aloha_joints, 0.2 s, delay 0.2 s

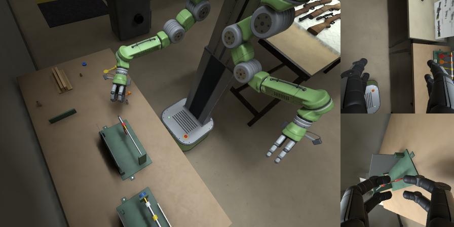R joints 7 -14 54 46 69 -65 123, 626 -96 140, 60 58 -55, -34 -45 -83, 23, tips 18 -20 131, 18 19 130, -18 19 130, -18 -19 131. L joints 85 -38 79 76 65 -120 139, 217 589 260, 43 27 -86, 90 -13 41, 126, tips 18 74 147, 18 -74 147, -18 -74 147, -18 74 147. Torso joints 839. Base. Camera 806 427 948, -40 -33 -86, -77 62 12
[1.485, -0.656, 1.376, 1.326, 1.133, -2.086, 2.424, 1.00, 0.018, 0.074, 0.147, 0.018, -0.074, 0.147, -0.018, -0.074, 0.147, -0.018, 0.074, 0.147, 0.114, -0.239, 0.938, 0.802, 1.208, -1.137, 2.154, 0.18, 0.018, -0.020, 0.131, 0.018, 0.019, 0.130, -0.018, 0.019, 0.130, -0.018, -0.019, 0.131, 0.839, 0.000, 0.000, 0.000]

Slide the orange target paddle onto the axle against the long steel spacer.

[1.485, -0.656, 1.376, 1.326, 1.133, -2.086, 2.423, 1.00, 0.018, 0.074, 0.147, 0.018, -0.074, 0.147, -0.018, -0.074, 0.147, -0.018, 0.074, 0.147, 0.114, -0.290, 1.081, 0.801, 0.913, -1.436, 2.261, 0.19, 0.018, -0.020, 0.131, 0.018, 0.020, 0.131, -0.018, 0.020, 0.131, -0.018, -0.020, 0.131, 0.839, 0.000, 0.000, 0.000]
